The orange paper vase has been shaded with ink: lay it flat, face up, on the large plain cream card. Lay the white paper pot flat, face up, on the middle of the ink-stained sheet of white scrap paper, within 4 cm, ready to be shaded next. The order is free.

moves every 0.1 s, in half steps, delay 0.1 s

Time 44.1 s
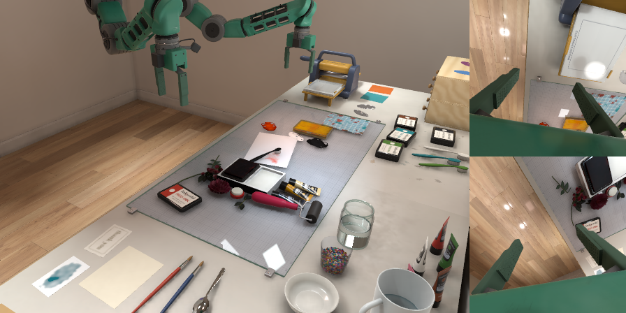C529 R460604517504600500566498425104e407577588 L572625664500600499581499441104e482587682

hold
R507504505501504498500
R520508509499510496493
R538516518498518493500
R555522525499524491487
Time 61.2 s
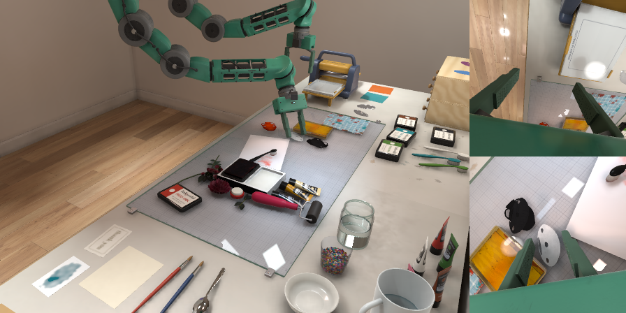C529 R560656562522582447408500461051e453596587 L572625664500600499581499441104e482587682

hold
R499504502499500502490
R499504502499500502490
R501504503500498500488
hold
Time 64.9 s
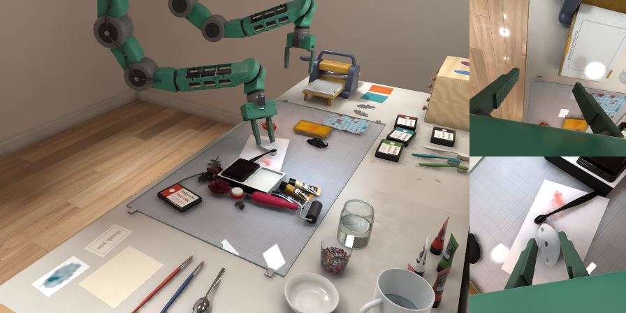C529 R531653539522582447408500461039e424606582 L572625664500600499581499441104e482587682

R500514500
R500506500500500500510
hold
hold
hold
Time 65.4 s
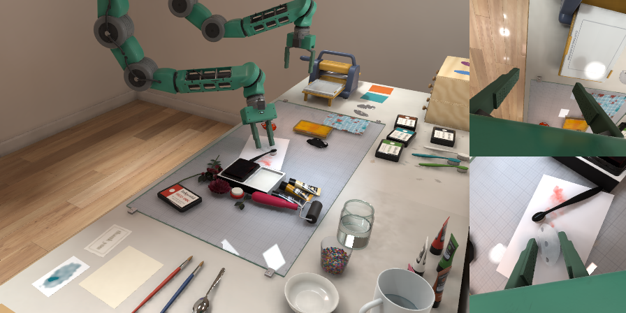C529 R531656539522582447408500461039e423606582 L572625664500600499581499441104e482587682

hold
hold
hold
hold
R500486500
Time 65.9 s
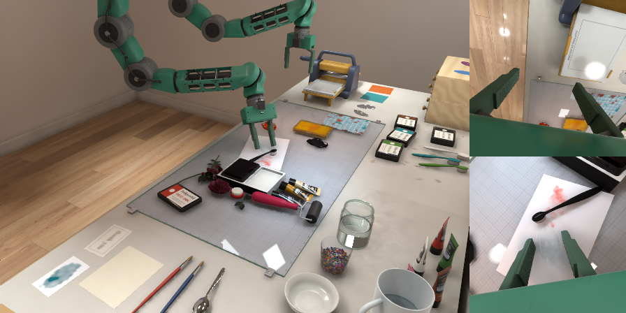C529 R531656539522582447408500461049e423606582 L572625664500600499581499441104e482587682

R501474504500500500495
R504470518
R505474534500502500485
R508474556500506500500
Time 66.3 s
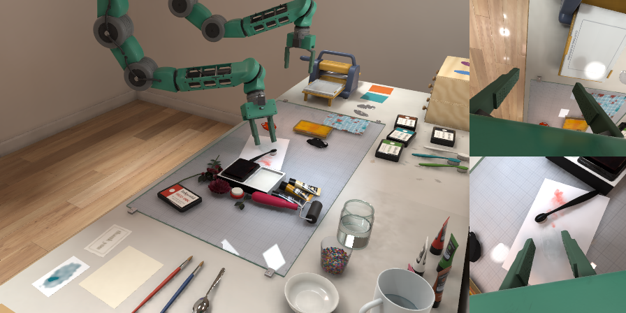C529 R532652540522582447408500461049e424606582 L572625664500600499581499441104e482587682

R510474575500506500474
R511482595499508502500
R512492604499508502479
R515500609500510500500
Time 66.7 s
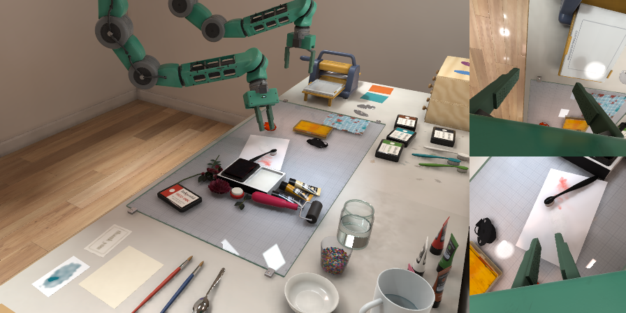C529 R533647554520582446406500465023e427605585 L572625664500600499581499441104e482587682

R515504609500510500486
R514508600502508501500
R511512589502506501500
R507516564502504501500
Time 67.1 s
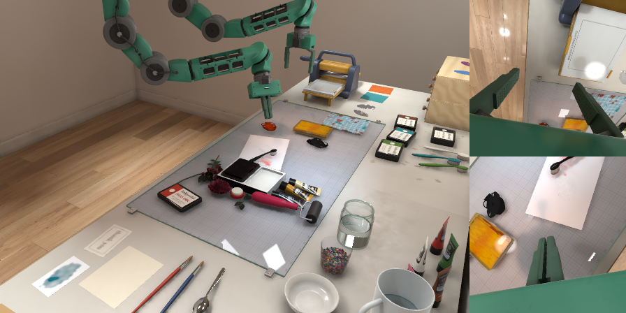C529 R536647574517582445404499470002e434603590 L572625664500600499581499441104e482587682

R504518542500504500500
R502512520
hold
R500500500
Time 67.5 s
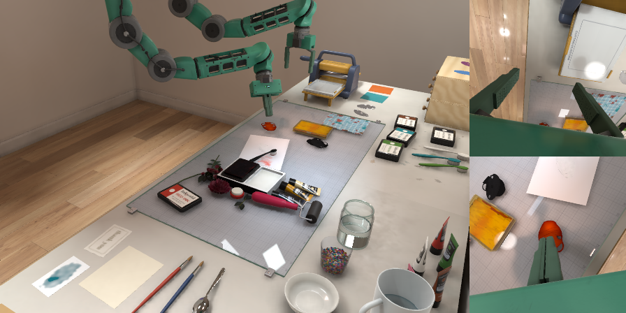C529 R538651586515582444404499474000e438601593 L572625664500600499581499441104e482587682

hold
hold
R504508489
R506518477
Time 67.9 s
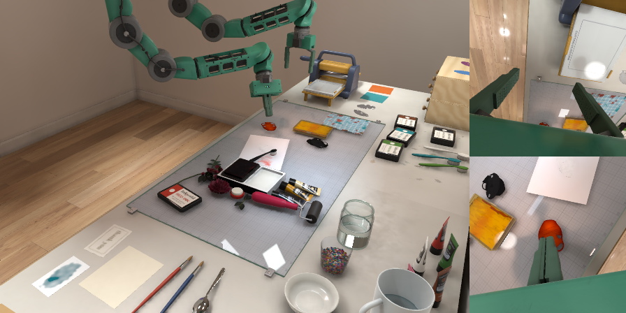C529 R538651586515582444404499473000e438601593 L572625664500600499581499441104e482587682

R505524472
R505522479501498498500
R503520484
R501520492
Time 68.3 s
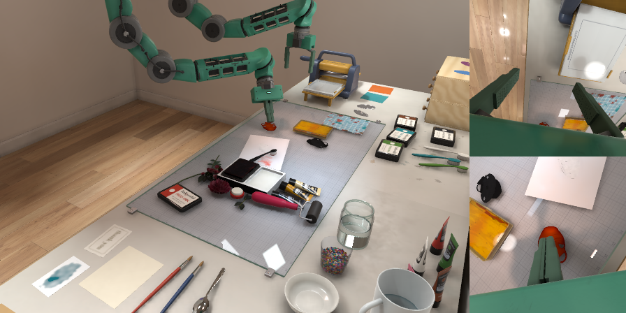C529 R539655581515582445404500473000e438602592 L572625664500600499581499441104e482587682

R501520498
R502516501
R501510504500494500500
R497510508500488500500
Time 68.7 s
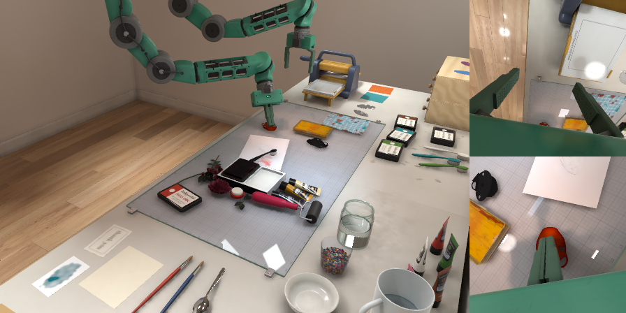C529 R539658580516582445404500473000e438602591 L572625664500600499581499441104e482587682

R497510514502478501500
R495510520501470503500
R494510523501464503500
R493510527501462503500
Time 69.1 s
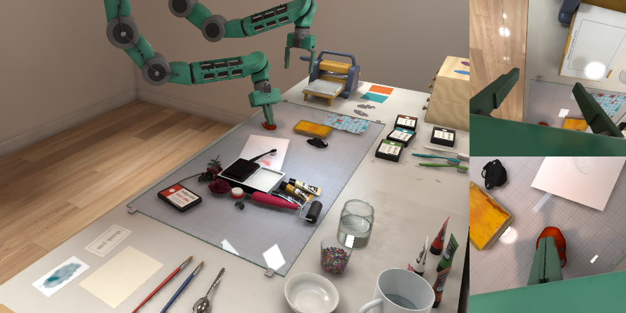C529 R540658583525582448410500457000e434604591 L573625664500600498581499441104e482587682

R493510527501462503500
R493510527502460501500
R495510528502460501500
R493510527501460503500
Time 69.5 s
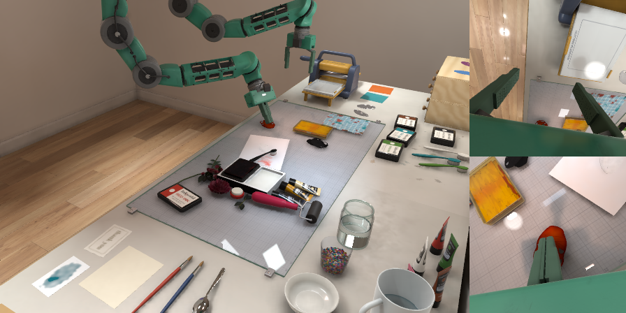C529 R540658588538582457424501435000e426606589 L573625664500600498581499441104e483587682

R493510527501460503500
R492510529501460503500
R492510529499460502500
R492510529499460502500
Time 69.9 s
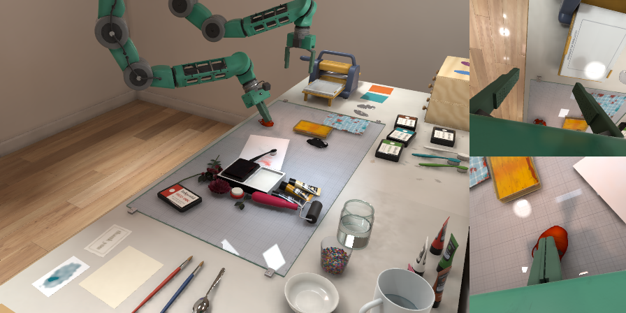C529 R539658593548582468445500416000e419607586 L573625664500600498581499441104e483587682

R493510527502462501500
R491510525502466501500
R491510520501474503500
R493510514501482503500
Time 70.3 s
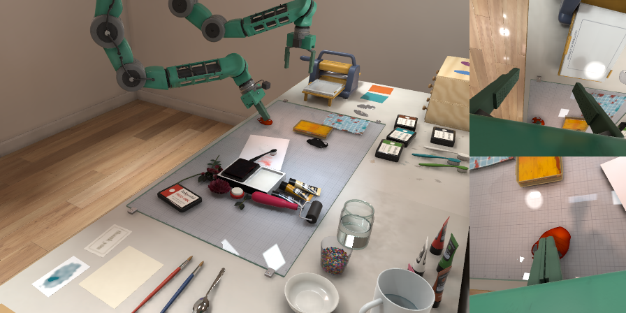C529 R539658597555581481467500406000e413608585 L573625664500600498581499441104e482587682

R495510509
hold
R494510504
hold
hold
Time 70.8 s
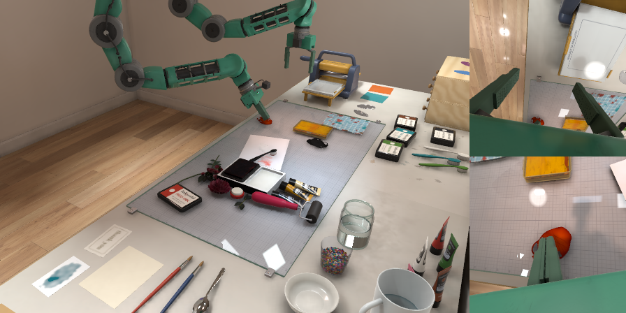C529 R539658598556582484472500404000e412608584 L573625664500600498581499441104e482587682

R495496502
R495486502499502502500
R499480497500508500500
R502484494500518500500
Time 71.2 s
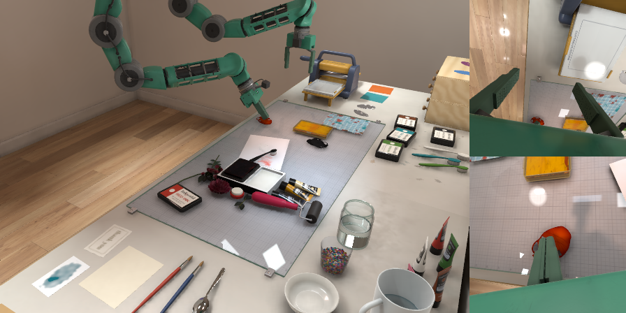C529 R538657599555582484472500404000e412607584 L572625664500600499581499441104e482587682

R503490491500526500500
R503494491500532500500
R501498490500536500500
R501500490500536500500
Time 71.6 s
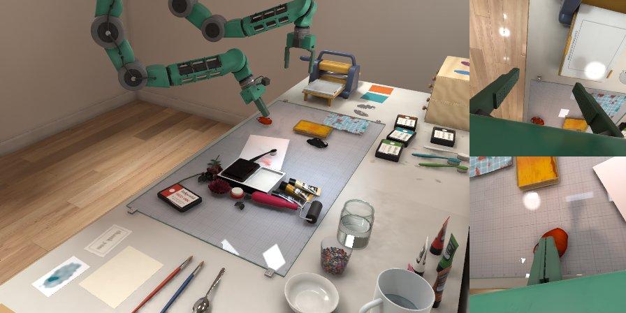C529 R538655597553582477459500409000e415607585 L572625664500600499581499441104e482587682

R502500488500536500500
R501502490499536502500
R501502490499536502500
R501502490500538500500
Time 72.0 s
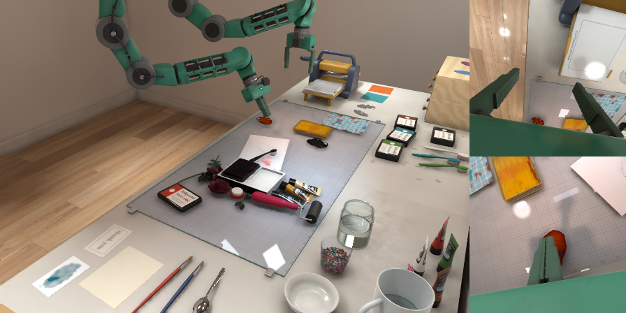C529 R539655595544582463435500424000e422606588 L572625664500600499581499441104e482587682

R500502489500538500500
R499504491500536500500
R498506493500532500500
R500506494500528500500
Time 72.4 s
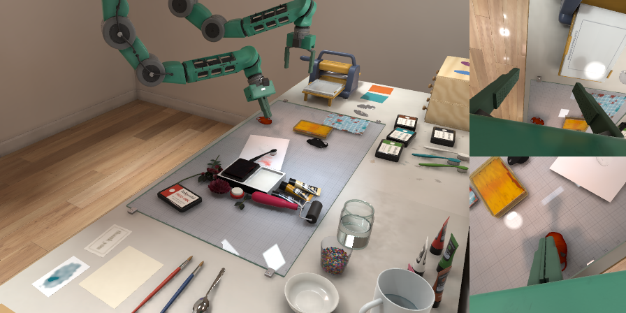C529 R539655593532582453417500444000e429605591 L572625664500600499581499441104e482587682

R499508496500522500500
R499510496500516500500
R499516497
R500518500
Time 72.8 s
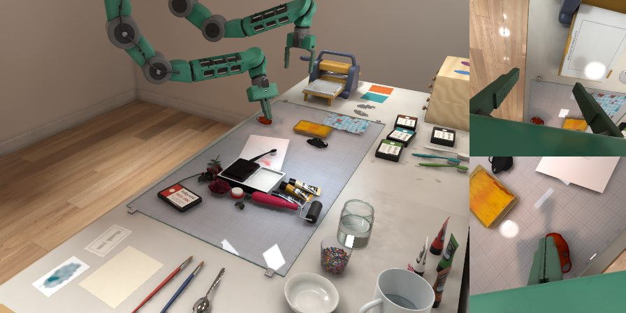C529 R539657592524582448409500458000e434603593 L572625664500600499581499441104e482587682

R499512502500494500500
R500510506500488500500
R498510512499480502500
R498510516501472503500
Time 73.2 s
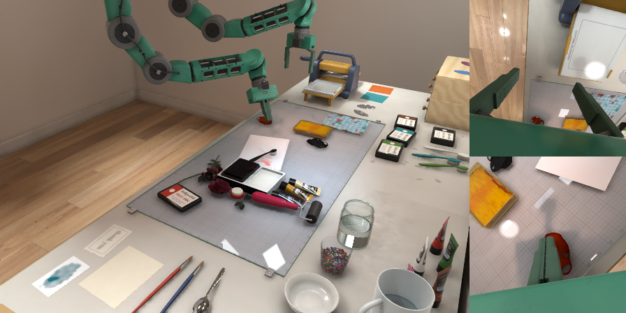C529 R539658592526582448410501456000e434604592 L572625664500600499581499441104e482587682

R497510520501466503500
R495510521502462501500
R494510523502460501500
R494510523501460503500
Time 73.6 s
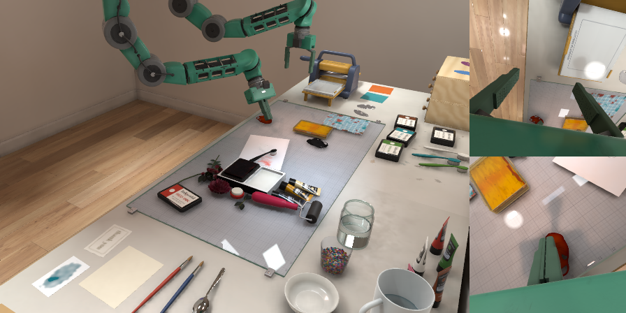C529 R540658595536581455422500438000e428605591 L573625664500600498581499441104e483587682

R496510524501462503500
R496510524501462503500
R494510523501460503500
R493510525502460501500
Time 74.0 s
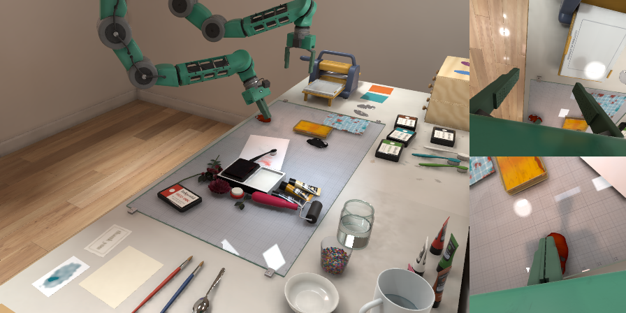C529 R540658599546582464438500421000e421607588 L573625664500600498581499441104e483587682

R493510525500460500500
R493510525499462502500
R493510525501462503500
R491510525501460503500
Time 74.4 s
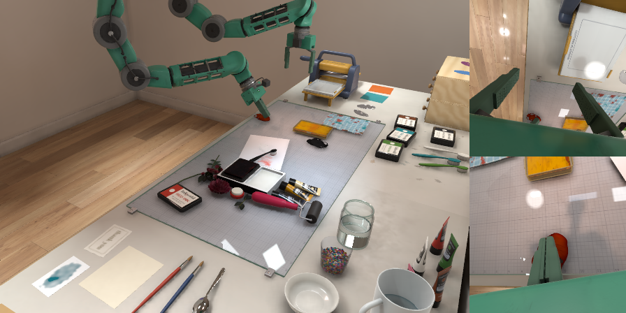C529 R539658604554581479465500406000e416607586 L573625664500600498581499441104e482587682

R491510525501460503500
R491510525502462501500
R492510523502464501500
R490510522499468502500
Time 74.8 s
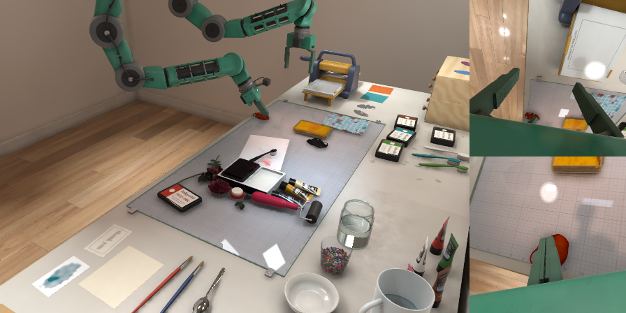C529 R539658608557582493488500401000e412607584 L573625664500600498581499441104e482587682

R492510518499476502500
R491510514501482503500
R493510508
hold
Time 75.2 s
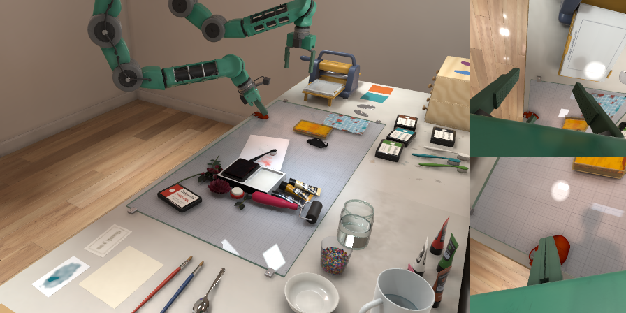C529 R538658611558582504507500400000e410607584 L573625664500600499581499441104e482587682

hold
R490510505
R485510507
R482510510
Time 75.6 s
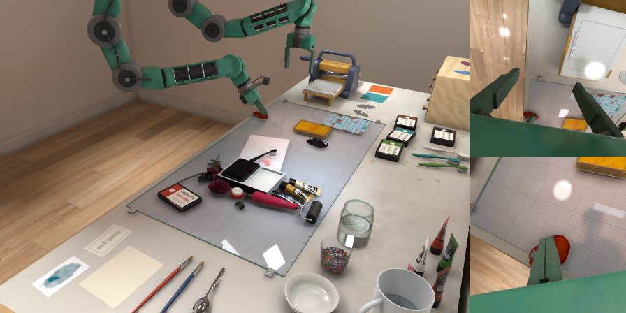C529 R538658612557582506510500400000e410607584 L573625664500600499581499441104e482587682

R481508510499498502507
R485500505
R490490503499500502500
R493486502501506503500
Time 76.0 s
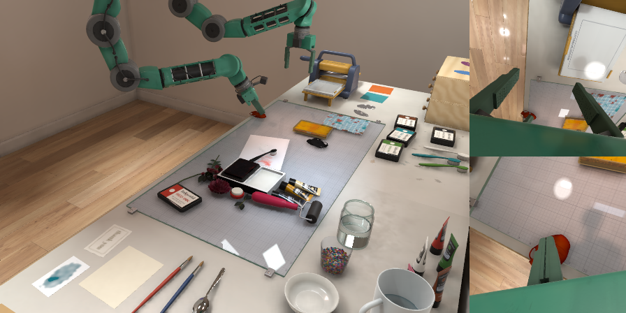C529 R535658613557582506510500401000e408607583 L572625664500600499581499441104e482587682

R495486502504512506510
R492492504504520512500
R490496505505526515511
R487500506505530517500
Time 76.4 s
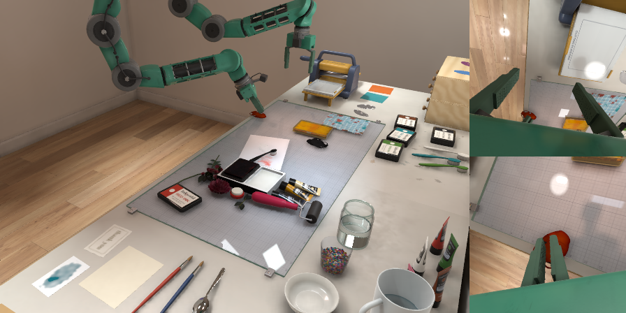C529 R534655614553585502500503400012e410607584 L572625664500600499581499441104e482587682

R485500505505532517512
R487498506506532519500
R487498506506532519511
R487498506506532519500
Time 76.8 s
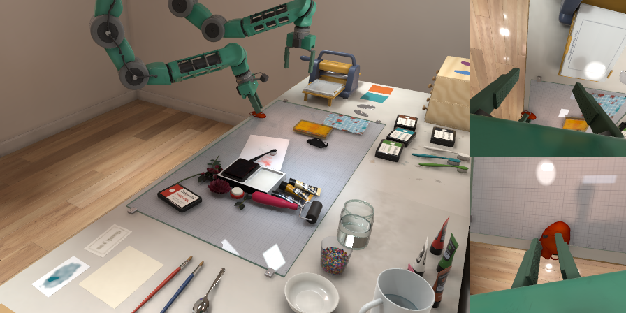C529 R531655615543590496480505402027e415606586 L572625664500600499581499441104e482587682

R485500505506532519511
R485500507506532519500
R485498507507532517512
R485498507507532517500
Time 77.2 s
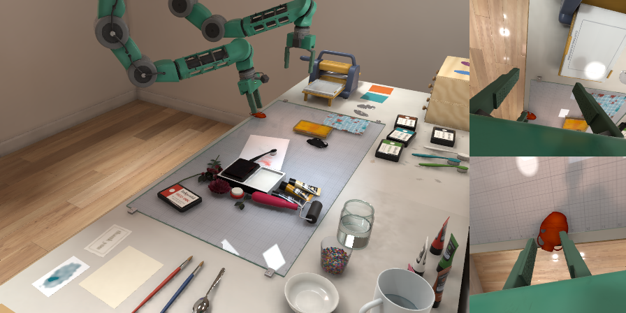C529 R528655616528596491455505411044e422605588 L572625664500600499581499441104e482587682

R485500505506532519512
R487498506505530517500
R489498507505526515500
R490498505504520512500
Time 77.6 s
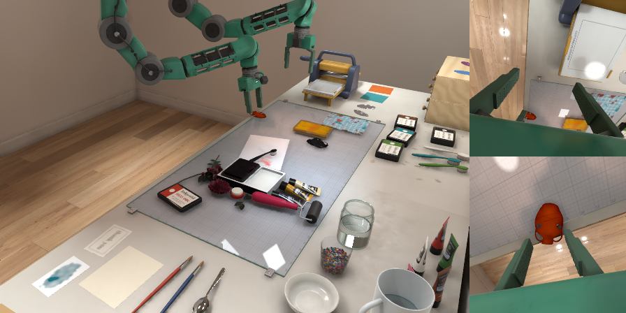C529 R525655617514599491436502423059e427604590 L573625664500600499581499441104e482587682

R495500502504514508500
R497500501
hold
hold
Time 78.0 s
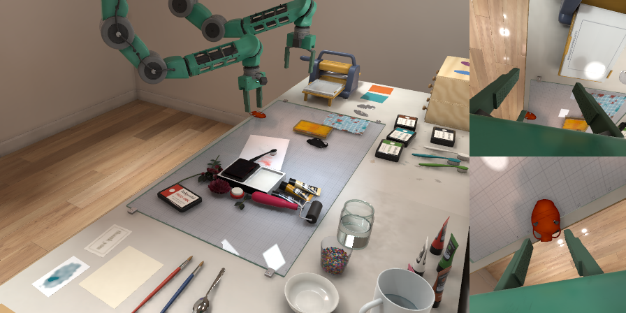C529 R524655618509599492430501429059e430603591 L572625664500600499581499441104e482587682

hold
R502504501499496502500
R502510501499494502500
R502514501
R502514501498498499500
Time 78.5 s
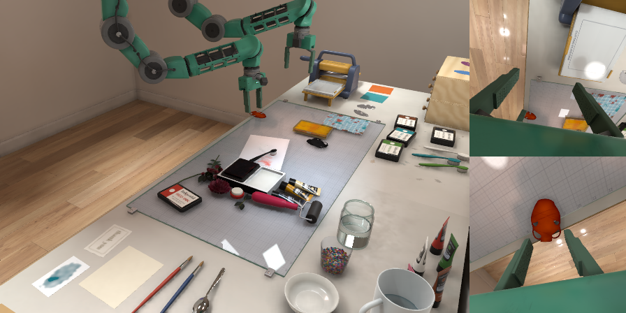C529 R524655618508599492431500428059e430603591 L572625664500600499581499441104e482587682

R500516500
R500514500
R500510500
hold
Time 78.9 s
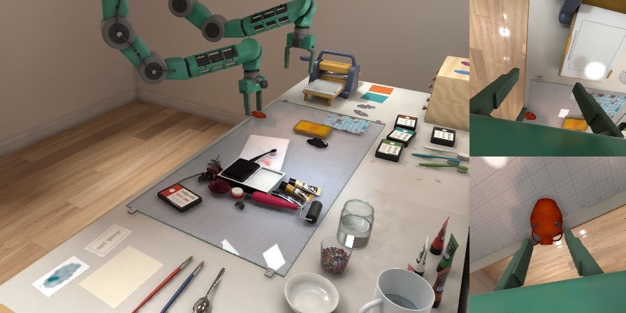C529 R524659618509599491432499427059e430603591 L572625664500600499581499441104e482587682

hold
R500502500499500502503
hold
R500504500500500500500
hold
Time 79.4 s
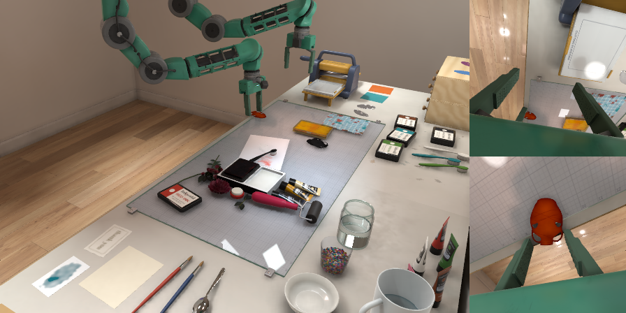C529 R524659618508599491432499427058e431603591 L572625664500600499581499441104e482587682

hold
hold
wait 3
R500504500499500502503
hold
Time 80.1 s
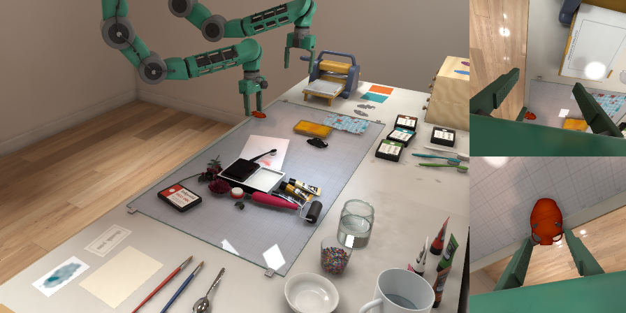C529 R524659618509599492432500427060e430603591 L572625664500600499581499441104e482587682

hold
hold
hold
hold
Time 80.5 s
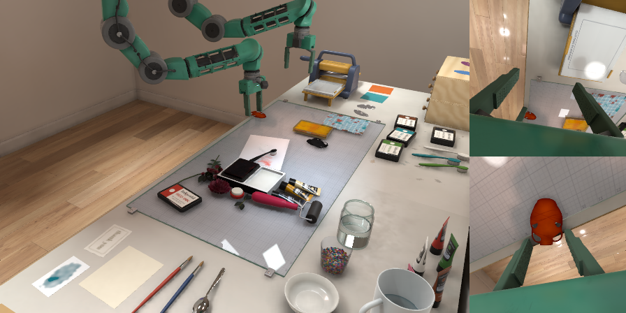C529 R524659618508599492432500427061e430603591 L572625664500600499581499441104e482587682

hold
R499504502498500499490
hold
hold
hold
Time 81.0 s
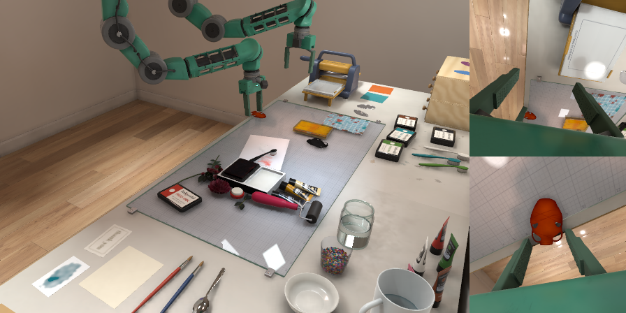C529 R524658618509599491432500426063e430603591 L572625664500600499581499441104e482587682

hold
hold
hold
hold
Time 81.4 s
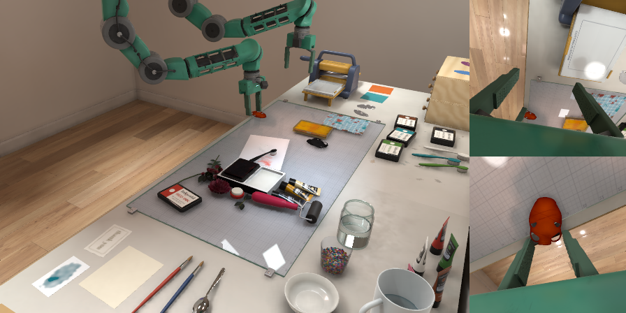C529 R524659618509599491432499427052e430603591 L572625664500600499581499441104e482587682

hold
hold
R501500498
R501496498
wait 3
R500502500
R500504500500500500504
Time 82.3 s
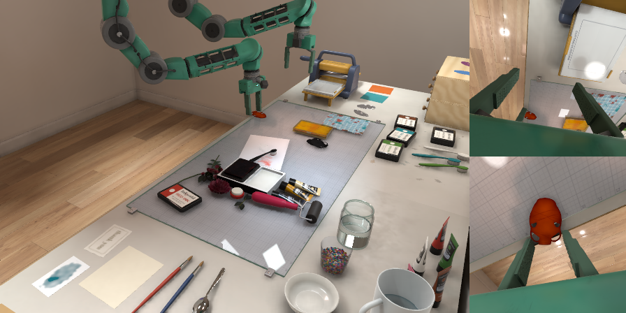C529 R524658618509599491432499426052e430603591 L572625664500600499581499441104e482587682

hold
hold
hold
hold
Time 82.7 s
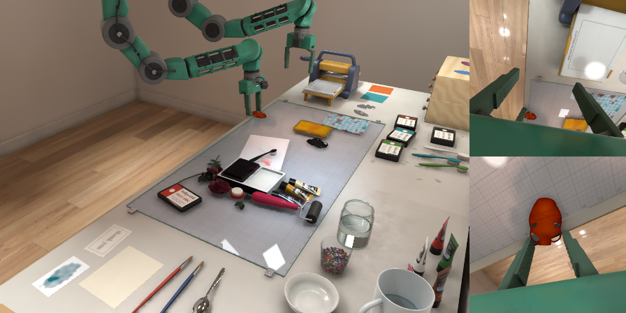C529 R524659618509599491432499427052e430603591 L572625664500600499581499441104e482587682

hold
hold
hold
R500502500500500500503
hold
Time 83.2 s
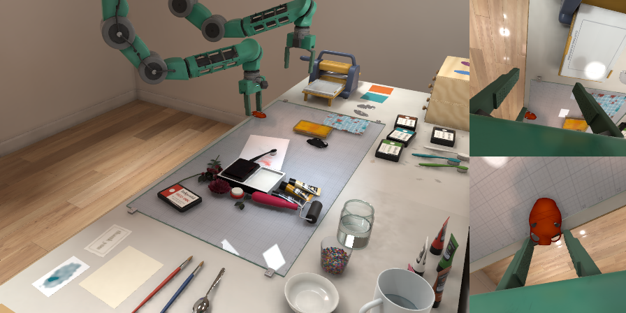C529 R524659618509599491432499426056e430603591 L572625664500600499581499441104e482587682

hold
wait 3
R499502502499502502497
hold
R500504500500500500500
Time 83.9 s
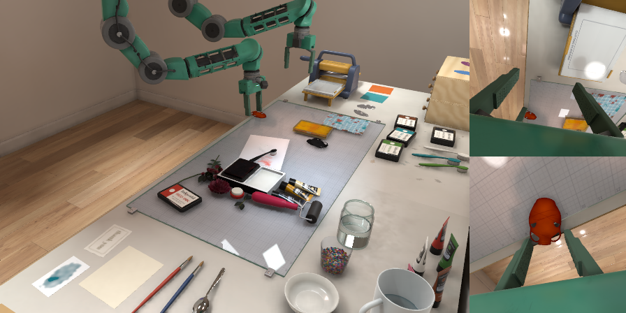C529 R524659618508599491432499427058e430603591 L572625664500600499581499441104e482587682

R500504500
R500502500
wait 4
R500502500500500500497
hold
hold
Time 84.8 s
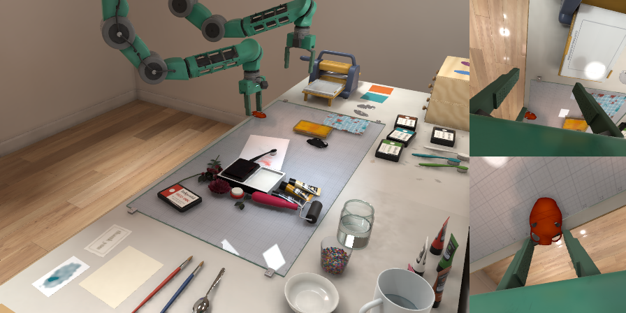C529 R524659618509599492432500427055e430603591 L572625664500600499581499441104e482587682

hold
R498500499
R499496497
hold
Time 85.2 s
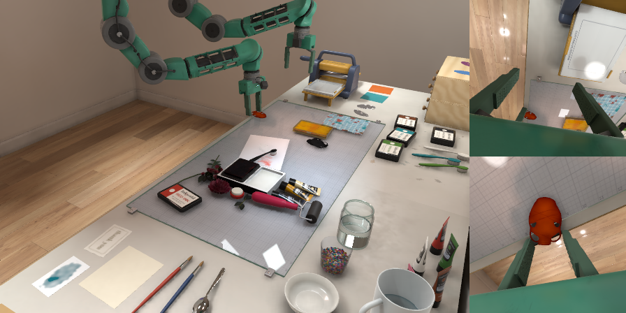C529 R524659618509599492432500427052e430603591 L572625664500600499581499441104e482587682

R502496501
hold
hold
hold
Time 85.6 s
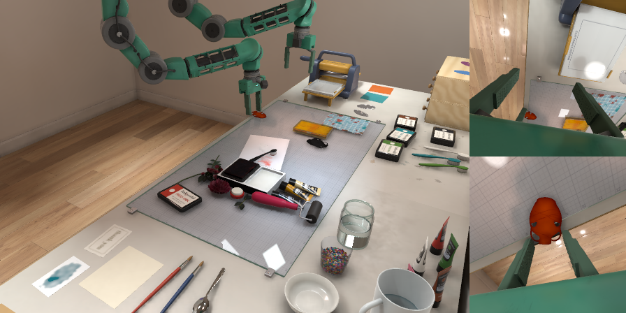C529 R524658618509599491432500427052e430603591 L572625664500600499581499441104e482587682

R500502500
R500504500500500500504
hold
hold
hold
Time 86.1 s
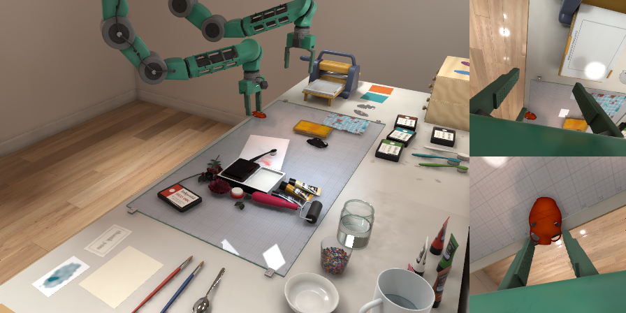C529 R524659618509599491432500427052e430603591 L572625664500600499581499441104e482587682

hold
R500502500
hold
hold
R500502500499500502496
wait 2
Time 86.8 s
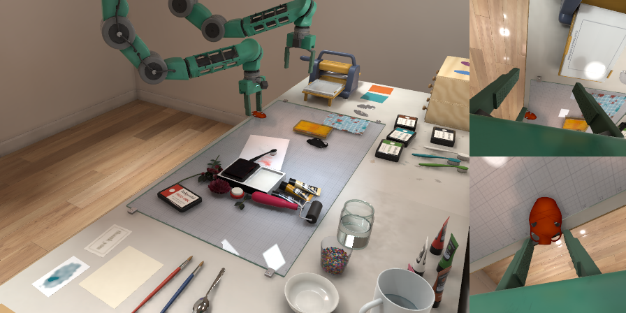C529 R524659618508599492432499427056e430603591 L572625664500600499581499441104e482587682

hold
R500500500
R500496500
hold
